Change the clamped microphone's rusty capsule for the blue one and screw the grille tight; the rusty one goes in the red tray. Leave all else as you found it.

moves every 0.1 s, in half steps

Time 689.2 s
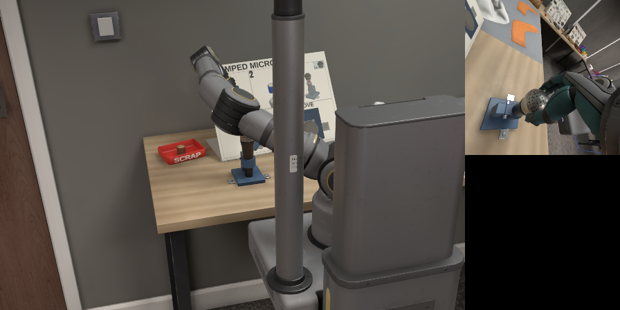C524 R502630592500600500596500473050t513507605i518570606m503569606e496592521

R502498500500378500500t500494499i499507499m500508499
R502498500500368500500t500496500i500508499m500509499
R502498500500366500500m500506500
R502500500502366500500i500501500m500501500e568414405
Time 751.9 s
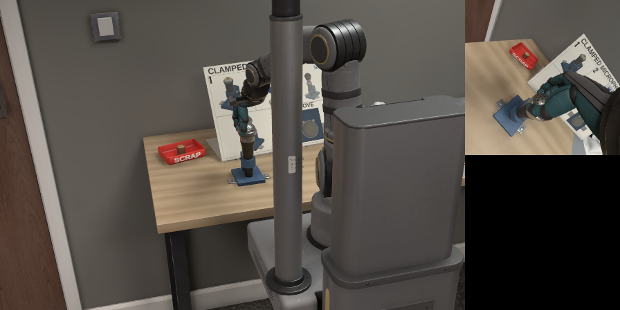C524 R499631591499600500465500593032t522520604i519561605m504568605e547554504

R519498505500518498500t492509498i498494499m499493499
R519500507500524498500t493508498i498495499m499494499
R519500507500530498500t494507499i498496499
R519500507500536500500
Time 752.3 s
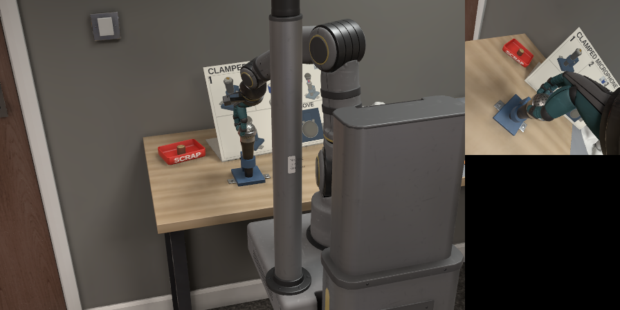C524 R499631591500600500476500597035t519518604i519561605m505570605e547554504

R521500505500540500500t495511498i498494499m499492499
R521500505500542498500t496513496i498493498m499491498
R521500505498542498500t497515496i498492498
R521500505500540498500t498519495i497488498m499486498
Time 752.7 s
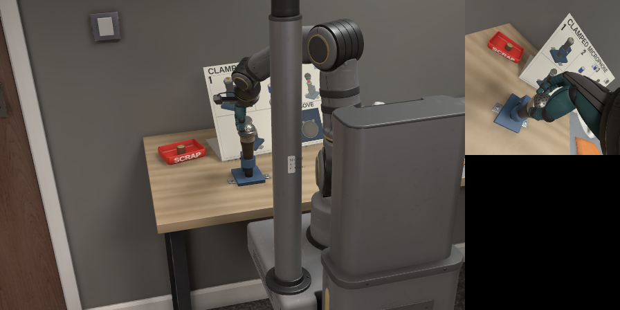C524 R499631591499600500497500600035t514518604i521560605m505571606e547555506

R523498505500540498500t500522494i496487497m499485497
R525500504500534498500
R525500504500528498500t502521494i496489497
R527500502500524498500t503519495i496491497m498485497
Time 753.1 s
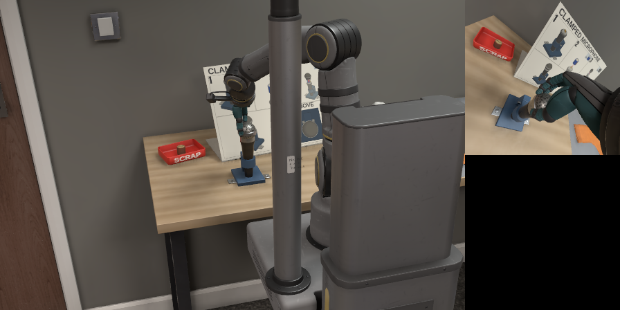C524 R498631591499600501512500599034t511518604i521558605m505571606e546555508

R529500502500522498500t503517496i496493498m498486498
R529500502498520498500t503515497i496494498
R506498499500498500500m498487498
Rt503514497
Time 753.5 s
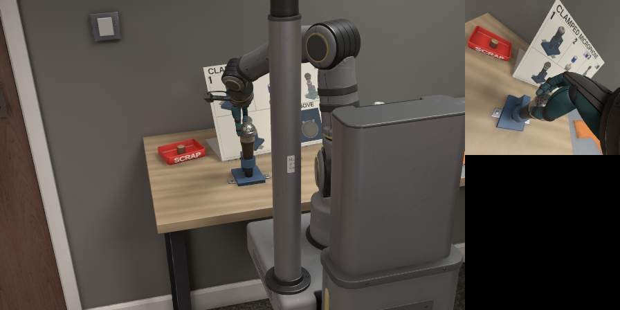C524 R498631592498600501515500599030t514521604i520556604m505570606e546555510

Ri497496499
Rt500512497i498494499m499486498
hold
Rt499509498i498495499m500489498
R520498499t499503499i499499499m500496499
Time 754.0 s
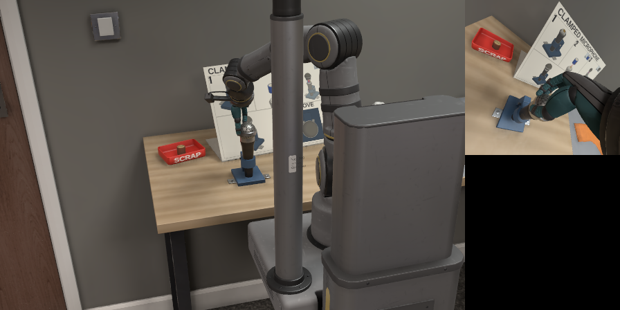C524 R498631592498600501513499599028t515523604i520556605m504570606e546555510

R528498500498502498500t500499500i500501500m500501500
R536498500497498496500t499498500i500501500m500501500
R543498502497490494500t498498500i499502500m500501500
R540500500497466496500t497497500i499502500m500501500
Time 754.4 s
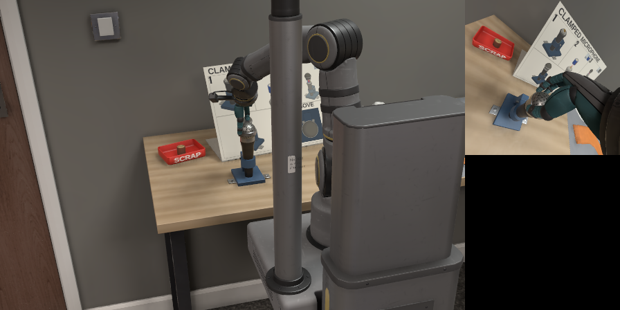C524 R500630592499600500508500600039t523518604i523564606m504573606e546555508

R530502499498440498500t493495500i497502499m500504499
R520502499500422498500t490488500i497508499m499510499
R512500502500416498500t490486499i496509499
R507498503502416500500t495489499i493507499m500504499
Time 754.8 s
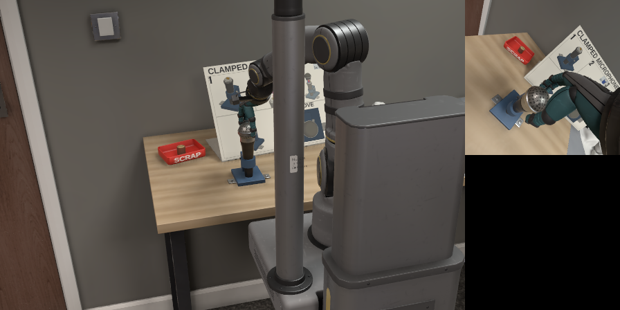C524 R504631591501600499463502593063t511503604i520576605m503582606e548554503

R503498504500412502500t499496500m500498500
R501498504500408502500t502501501i498500501m500496500
R501498504502412502500i501498501m500496500
R501498504502438502500m500496500
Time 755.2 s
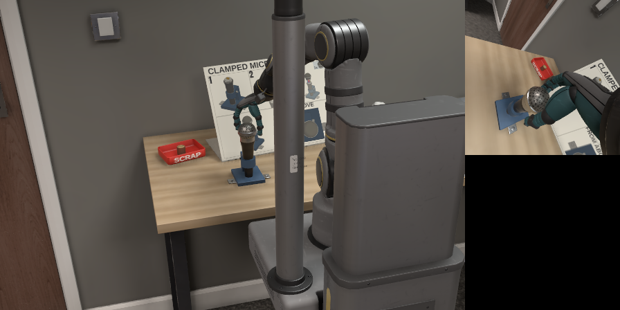C524 R504631592501600500422501562063t512502605i517577605m504578605e549555508

R500498502
hold
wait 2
Rt500502500i500496500m500496500
R500500502t500508500i500491500m500491500
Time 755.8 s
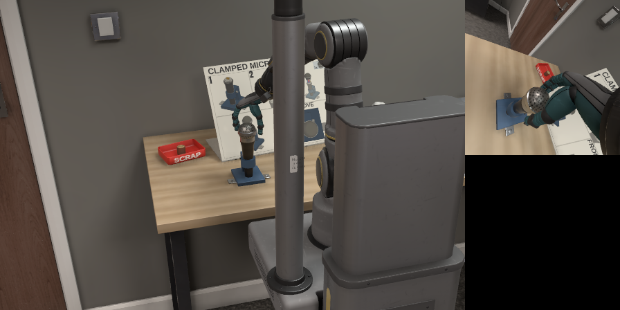C524 R504630592501600500417500556060t513503605i517575605m504575605e549555510

Rt500510500i500488500m500488500
R500500502500502500500t500510500i500501500m500501500
R502500500500510500500t500498500i500499500m500500499
R504500499500522502500t500506499i500494500m500496499
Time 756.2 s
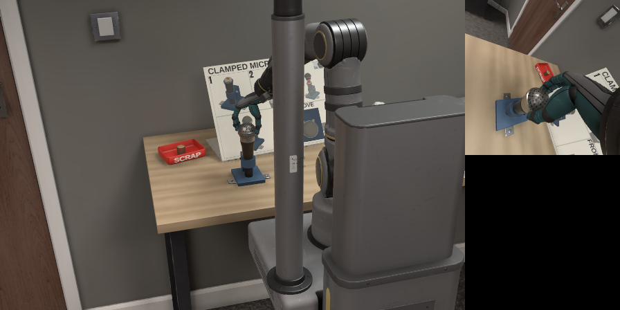C524 R503631592501600500418500557049t513511605i518573605m503572605e549555510

R502500500500530502500t501519496i500484498m500490498
R502500500500530500500t503531491i499477496m500487497
R502500502500522500500t504529492
Rt506532491i498475495m500484497
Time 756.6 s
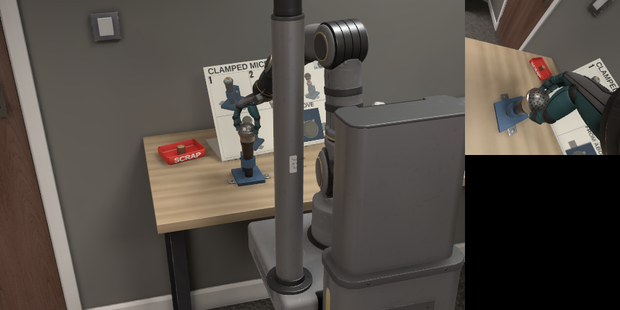C524 R503631592500600500428500569044t509513604i519570605m504570605e549555507

Rt508531491
Rt509532490
hold
R504500501500506500500t510532490
R504500501500520500500
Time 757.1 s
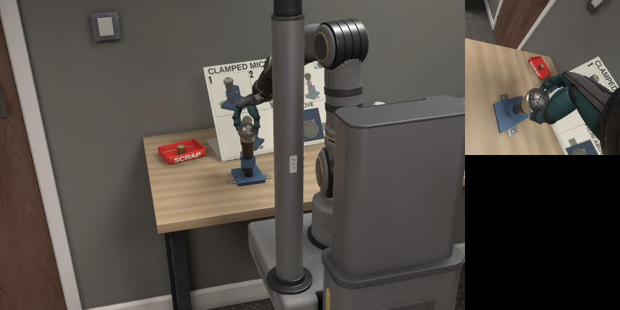C524 R503631592500600500430500571044t508513604i520569605m504570605e549555507

R504500501500534500500t511533490
R506500501500544498500
R507500503500548500500t514533490
R509500505500546500500
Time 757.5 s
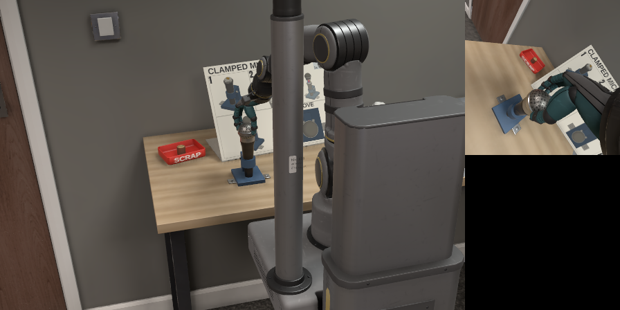C524 R502631591500600500447500585044t508513604i521568605m505570605e548554505

R511498504500542500500
R511500504500534500500t515532490i495479495
R511500504500526500500t517531491i494480496
R513500504500520500500t518530492
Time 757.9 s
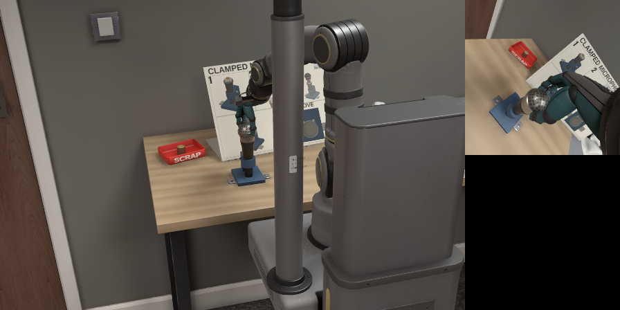C524 R503631592500600500462500593043t510513604i521568605m504568605e548554504

R506500501498518500500t516529492i495480496m500487497
R504500499498518500500t515529492m500489497
R504500499500518500500t515528492
R504500499500524500500
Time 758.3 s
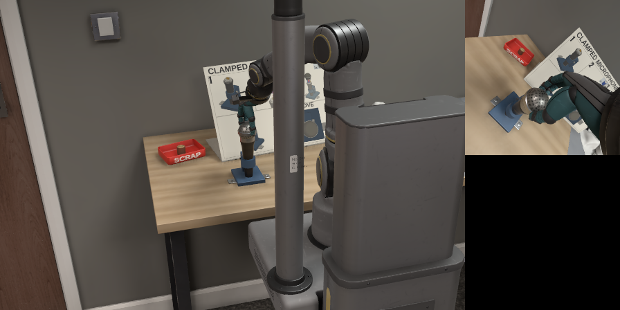C524 R503631592500600500469500595043t509513604i520569605m504568605e548554504

R504500499500530500500t517529491i496480496
R504500499500530500500
R504500497500526500500
R495498497500520500500
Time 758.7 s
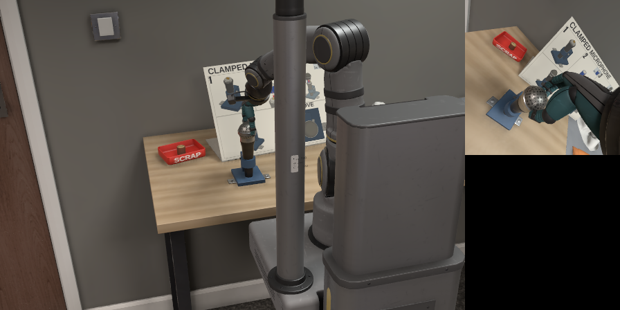C524 R505631592500600500483500599040t511514604i517569605m503564604e547554504

R494498499500516500500i499479496m500493499
R494498499500516500500
R492498499500516500500
R492498499500522500500t516526493i499480497m500494499
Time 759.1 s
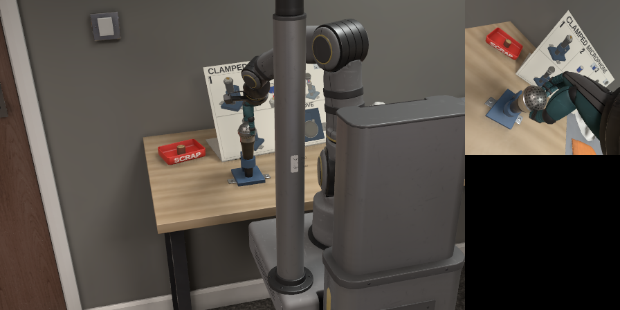C524 R505631592501600500491500600040t510514604i517569605m503564605e547554504

R492498499500530502500t516525493
R492498499500536502500i498481497m500495499
R492498499500538502500t516523494i498482497
R488498500500538500500t505519496i501485498
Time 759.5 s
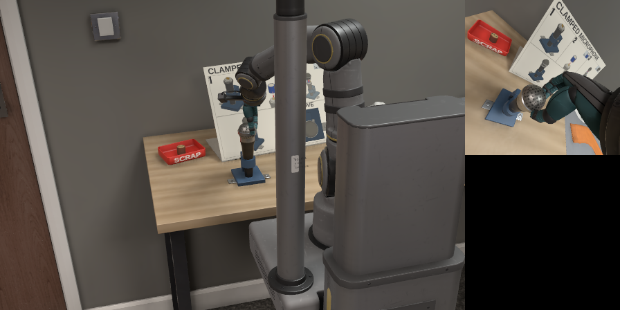C524 R505631592500600500511500599035t508516604i515567605m503561604e547555506

R486498500500538500500t505516497i502487498
R486498500500538500500t507513498i502489499m501500500
R488498500502538500500t511510499i501491499
R490498502500536500500t514508500i500492499
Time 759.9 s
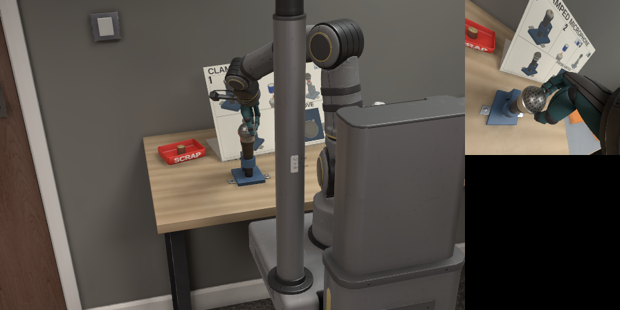C524 R505631592501600500533500594034t501518603i518567605m504562605e546555510

R490498502500536502500t516507500
R488498502500536502500t517507500
R488498502500536502500t518507500i499493499m500501500
R486498502500536500500t512511500i500489499m500496500
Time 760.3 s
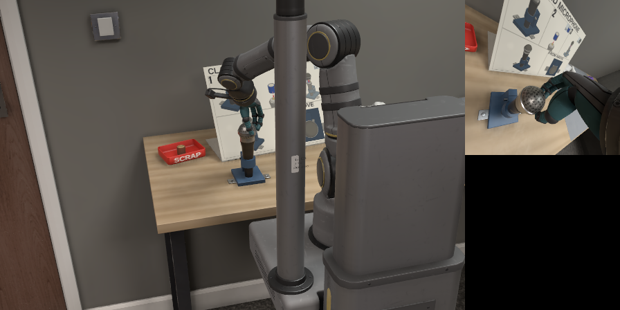C524 R506631591500600500552500585031t501519602i517564605m504561604e545556515

R484498504500536500500t512509500i500490499
R484498504500536500500m500495500
R486498504500536502500t514504501i500493499m500498500
R486498504500536502500t515501502i500495499m499500500
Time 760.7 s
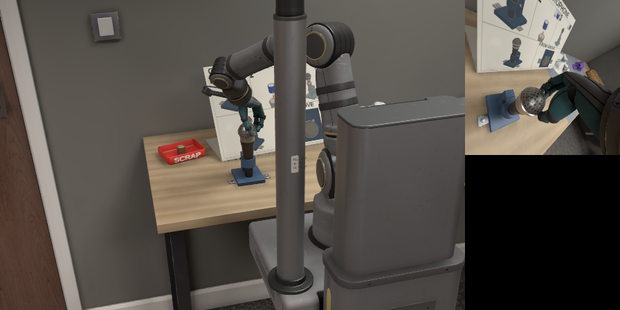C524 R505631591500600500569500573026t497522602i518563605m504558605e544558521

R486498504500536500500t516500502
R489498506500538500500t515500502i499496500m500501500
R491498505500538500500t514501502i499496500
R493498505500536500500
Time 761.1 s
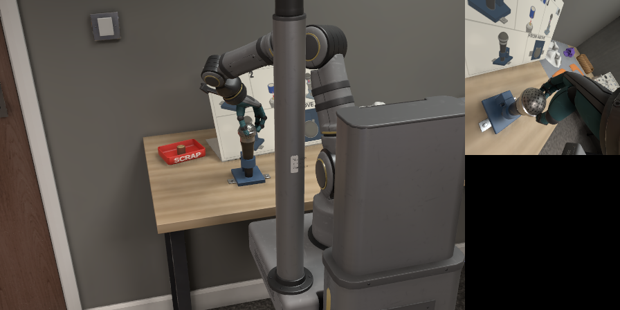C524 R505631591500600499583500556033t497517602i518565606m503560605e541560526

R491500505500536500500t515501502
R493500505500536502500
R493500507502536502500
R495502507500526500500i500496499
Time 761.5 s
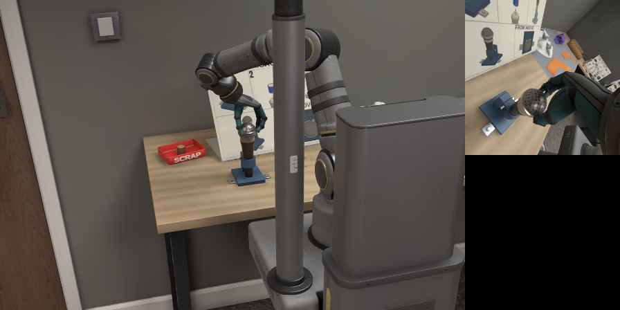C524 R504630591500600500592500538039t500512603i518566606m503562605e539563530

Rt510509500i500494499m500496499
Rt510515499i500491499m500495499
Rt511521497i499487498m500493498
Rt511525496i499484497m500491498
R500500502500500500500t511523497
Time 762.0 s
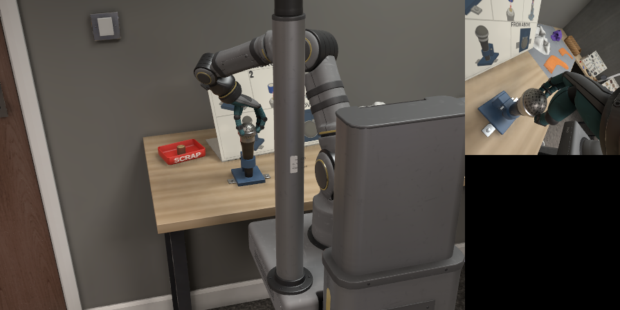C524 R504631591501600499594500535036t499514603i518565606m503561605e538564532

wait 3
R500500502
Rt509522496m501494498
hold
R501500504
Rt507521496
R499500506t503510499i499493499m500497499
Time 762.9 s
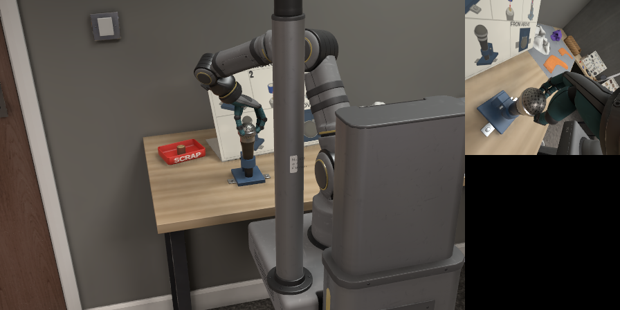C524 R504631591501600499594500535035t500514603i519565606m503560605e538563531

R497500509t500499500i500501500m499500500
R495500509500496502500m500501500
R497500507500490502500t501499500i500502500m501502500
R497500507500464502500t502499500i500502500m501502500
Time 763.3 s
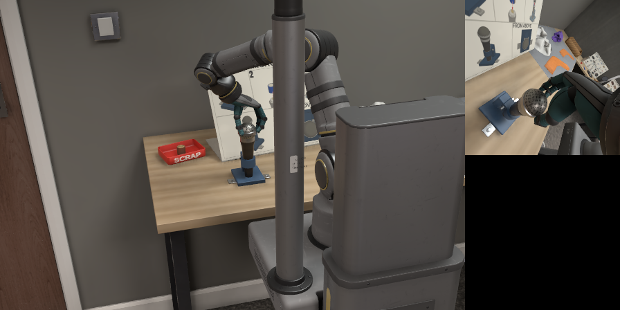C524 R504631591500600500592500538041t498512603i519567606m503563606e538563531

R499500504500428502500t502497500i500503500m501502500
R498500502500400502500t508492501i500507499m500510499
R500498500500386500500t511489502i500509500m500515499
R502498500500382500500t511493501i499506500
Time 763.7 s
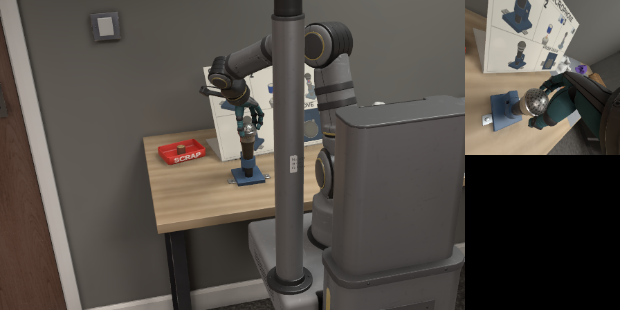C524 R503631592500600499556501583061t507502604i519575606m503575605e544558520

R502498500500382500500t506498501m500505500
R502500500500388502500t503501500m500499500
R502500500500398502500
R502498502500406502500t501501500
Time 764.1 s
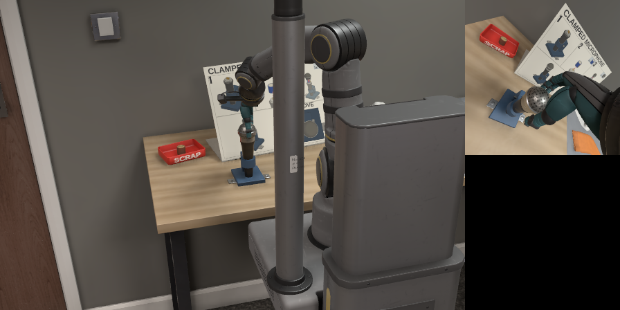C524 R503631591501600499493501600062t512502604i518576606m503576605e547555506

R503496504502412502500
R503498504502414502500
R501498504500414502500
R501498504500410502500
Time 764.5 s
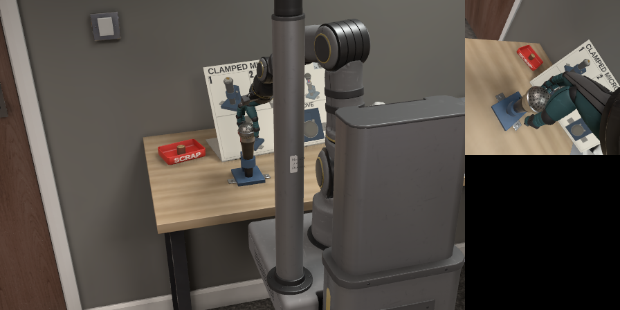C524 R504631591501600499444501583061t512503604i518576606m503576605e549554504

R499498504500408502500
R499498504502428502500
hold
R500498502500486502500
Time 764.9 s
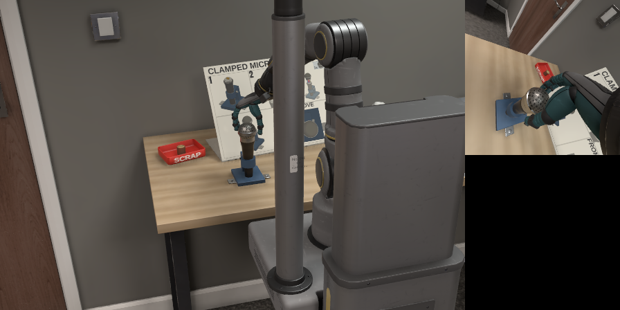C524 R503631592500600501417500556061t512503604i518576606m503576605e549555510

hold
hold
R500500500t500502500m500498500
Rt500507500i500494500m500493500
Rt500512500i500489500m500488500
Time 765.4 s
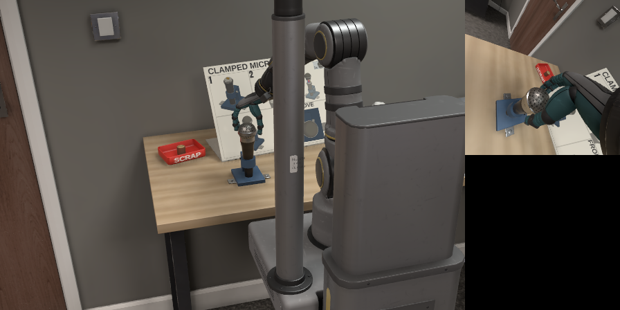C524 R503631592500600500417500556057t512505604i518575606m503574605e549555510

Rt500512500i500489500m500488500
R500500500500510500500t500501500i500500499m501500500
R502500500500520500500t501510499i500494500m500498499
R502500500500530500500t502524495i499485498m500493498
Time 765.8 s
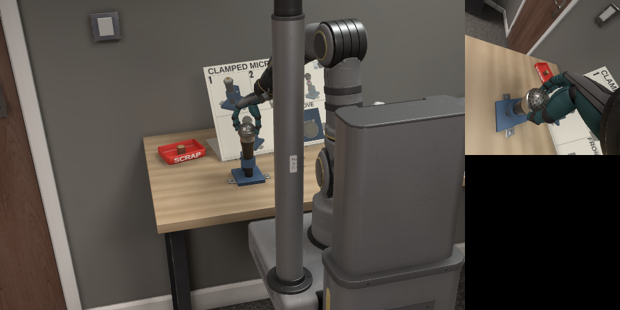C524 R503631592500600500420500560047t512511605i518571605m504570605e549555510

R502500500500530500500t504531492i499479497m500489497
R502498502500522500500t505529492
Rt508532490i499476495m500484497
Rt510532490i498476495
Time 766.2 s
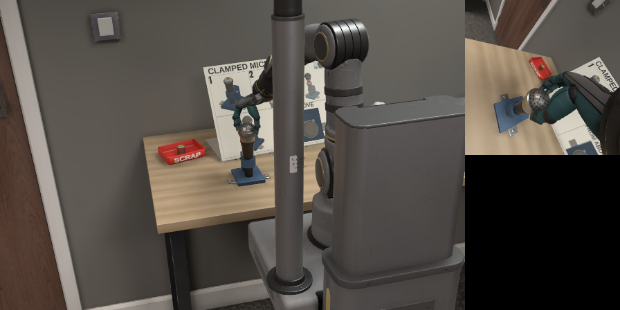C524 R503631592500600500428500570044t507514604i519570605m504570605e549555507

hold
Rt511533490
R504500501500506500500
R504500501500520500500
R504500501500536500500t512533489
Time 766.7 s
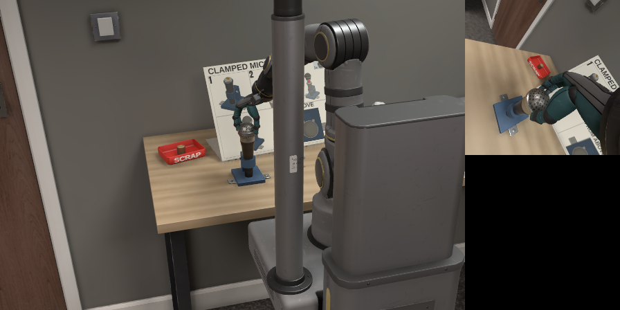C524 R503631592500600500432500574044t507513604i520569605m504570605e549555507

R504500501500544498500
R504500501500546500500t516532490i496478495
R507498503500546500500
R504498501500542500500t520531491m500486497
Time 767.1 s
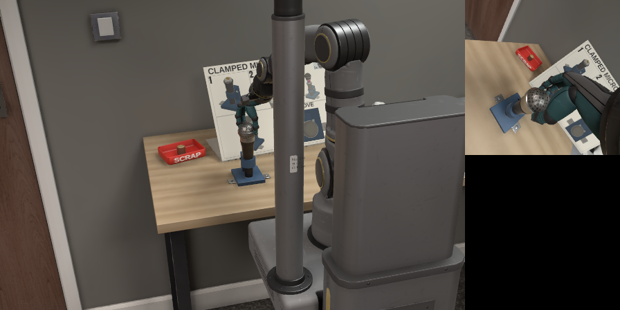C524 R503631592500600500453500588042t506514604i519569605m503567605e549554505

R502498500500532500500t519530491i496479496m500489497
R500498498500524500500t518529492i497480497
R502498500500518500500t518528493i497482497m500490498
R502498498500516500500t518527493m500491498
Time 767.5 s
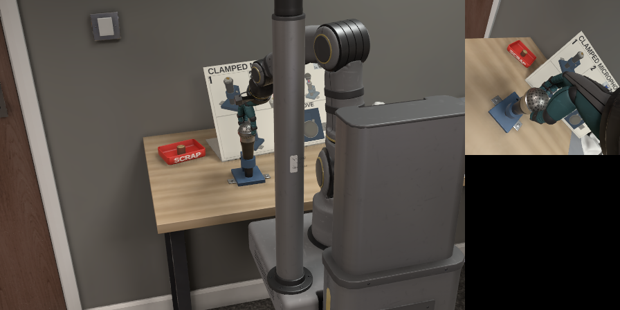C524 R503631592500600500464500593043t508513604i519569605m503567605e548554504

R502500498500516500500
R502500498498518500500t517527493
R502500498498524498500
R502500500498530498500t518529491i497480496m500489497
